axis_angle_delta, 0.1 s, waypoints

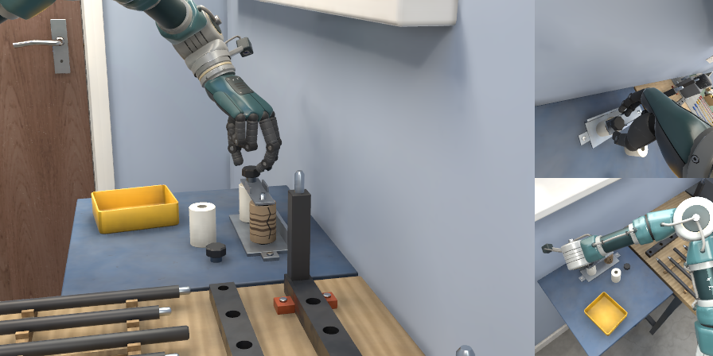R 562 -305 910, -1 0 -100, 31 -95 0, 38, tips 15 20 124, 24 73 125, 7 73 125, -10 40 66, -22 39 60. Base. Camera 10 -1204 1197, 52 80 -29, 84 -54 0

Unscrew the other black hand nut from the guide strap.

position: 0.0 0.0 -1.5; rotation: 0.01 0.00 -1.00 4.0; gripper: 3.7; thumb: -0.1 0.0 0.0; index: 0.0 -0.1 0.0; middle: 0.0 0.0 0.0; ring: 0.0 0.0 0.0; little: 0.0 0.0 0.0
base: 0.0 0.0 0.0
